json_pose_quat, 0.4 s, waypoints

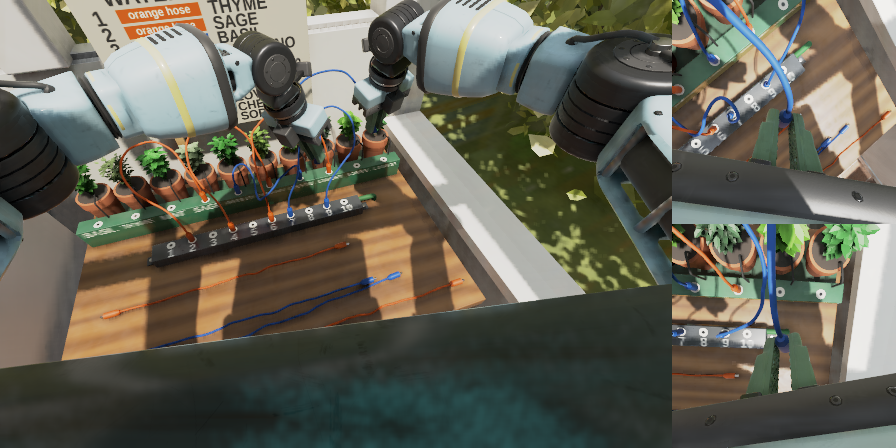R 658 -165 240, 26 2 -96, 45 -89 10, 12. L 574 -25 237, 15 -31 -94, -65 -75 14, 12. Base. Camera 106 -9 620, 59 -7 -80, -12 -99 0
{"right": {"position": [0.658, -0.165, 0.240], "rotation": [0.021, 0.963, 0.235, 0.131], "gripper": 0.012}, "left": {"position": [0.574, -0.025, 0.237], "rotation": [0.123, 0.927, -0.333, 0.126], "gripper": 0.012}, "base": [0.000, 0.000, 0.000]}

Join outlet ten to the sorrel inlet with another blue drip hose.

{"right": {"position": [0.711, -0.153, 0.163], "rotation": [-0.035, 0.944, 0.094, 0.315], "gripper": 0.000}, "left": {"position": [0.610, -0.083, 0.130], "rotation": [0.135, 0.904, -0.262, 0.310], "gripper": 0.000}}
